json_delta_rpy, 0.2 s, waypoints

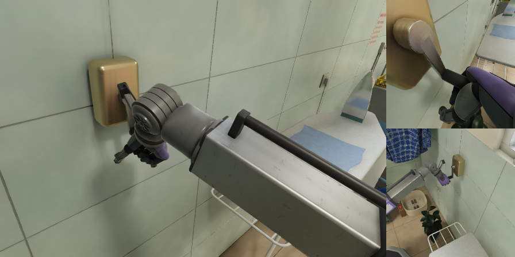R 837 -130 1095, 62 21 -75, -13 -92 -36, 0, tips 15 15 122, 23 22 77, 6 29 74, -8 26 66, -19 29 67. Camera 505 254 1458, 36 -80 -49, -89 -45 7

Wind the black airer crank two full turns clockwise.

{"arm": {"position": {"x": 22.8, "y": 60.6, "z": 20.2}, "rotation": {"roll": -0.9, "pitch": 0.9, "yaw": -0.2}, "thumb": {"thumb_x": -0.1, "thumb_y": 0.2, "thumb_z": 0.0}, "index": {"index_x": 0.1, "index_y": -0.1, "index_z": -0.2}, "middle": {"middle_x": 0.5, "middle_y": -0.2, "middle_z": 0.2}, "ring": {"ring_x": -1.2, "ring_y": 0.2, "ring_z": 2.0}, "little": {"little_x": 2.2, "little_y": 0.5, "little_z": -2.4}}}
